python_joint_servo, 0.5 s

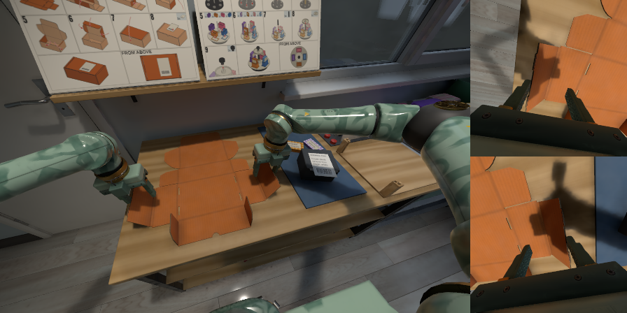R joints 99 47 -101 103 -118 88 30, 502 -215 80, 0 8 -100, 0 -100 -8, 67. L joints 90 46 -90 103 111 -96 -93, 505 210 80, 1 -7 -100, 2 -100 7, 67. Torso joints 253. Base. Head -14 46. Camera 180 -20 528, 67 -17 -72, -25 -97 0
right.servo_j([1.719, 0.819, -1.769, 1.795, -2.058, 1.528, 0.526])
right.gripper.move(0.067)
left.servo_j([1.570, 0.810, -1.568, 1.792, 1.945, -1.681, -1.627])
left.gripper.move(0.067)
torso.move(0.253)
base.move(0.000, 0.000, 0.000)
head.move(-0.249, 0.801)

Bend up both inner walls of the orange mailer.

right.servo_j([1.722, 0.717, -1.738, 1.799, -2.064, 1.547, 0.623])
right.gripper.move(0.051)
left.servo_j([1.598, 0.704, -1.569, 1.782, 1.970, -1.691, -1.529])
left.gripper.move(0.051)
